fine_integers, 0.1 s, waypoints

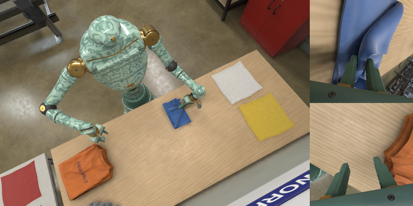R 401 -319 1002, 13 12 -98, 70 -71 1, 46. L 408 284 847, 0 -73 -69, -1 -69 73, 18. Base. Camera 795 1 2189, -36 8 -93, 43 90 -9
40059,-31879,100237,-28394,-11668,-2560,4557,40796,28396,84692,23298,-103,-22,1794,0,0,0

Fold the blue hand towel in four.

40069,-31970,100302,-28389,-11734,-2665,4557,40775,28376,84807,23346,-25,100,1792,0,-42,0
